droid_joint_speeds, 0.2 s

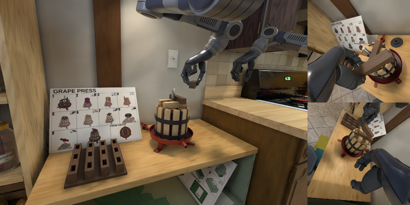R joints 80 77 -73 104 110 -86 -50, 388 -270 342, 0 0 -100, 26 97 0, 32, tips 15 23 124, 24 70 125, 6 70 125, -10 40 66, -21 39 60. L joints 0 103 -99 100 80 -109 144, 404 12 325, 0 0 -100, -68 -74 0, 21, tips 15 -30 124, 24 -65 125, 6 -65 125, -10 -43 55, -22 -42 51. Torso joints 661. Base. Camera -131 421 383, 90 -38 -23, -38 -92 4

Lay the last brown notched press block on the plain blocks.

[0.00, 0.00, 0.00, 0.00, 0.00, 0.00, 0.00, 0.67, 0.000, 0.000, 0.000, 0.000, 0.000, 0.000, 0.000, 0.000, 0.000, 0.000, 0.000, 0.000, 0.000, 0.000, 0.000, 0.15, 0.33, -0.36, -0.18, 0.52, 0.23, 0.36, 0.94, 0.000, 0.000, 0.000, 0.000, 0.000, 0.000, 0.000, 0.000, 0.000, 0.000, 0.000, 0.000, 0.000, 0.000, 0.000, 0.000, 0.000, 0.000, 0.00]
